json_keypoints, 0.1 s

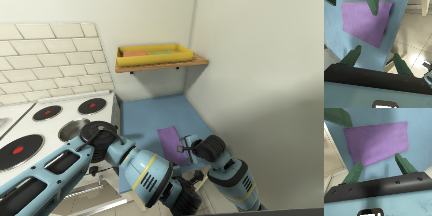R 436 -135 881, 47 25 -85, 83 21 52, 88. L 340 -61 854, 64 5 -77, -75 -18 -64, 86. Base. Head -3 40. Camera 149 -4 1407, 76 -4 -64, -5 -100 0
{"right": {"points": [380.1, -164.6, 982.5, 391.4, -145.8, 852.8, 480.8, -123.6, 908.5]}, "left": {"points": [263.1, -66.8, 945.9, 300.1, -70.6, 820.1, 379.6, -52.1, 887.4]}, "base": [0.0, 0.0, 0.000], "head": [-0.048, 0.700]}

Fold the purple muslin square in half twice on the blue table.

{"right": {"points": [346.4, -179.2, 975.7, 365.8, -158.5, 847.3, 451.5, -137.1, 908.7]}, "left": {"points": [266.2, -68.3, 934.3, 301.7, -72.7, 807.3, 384.3, -54.2, 877.2]}}
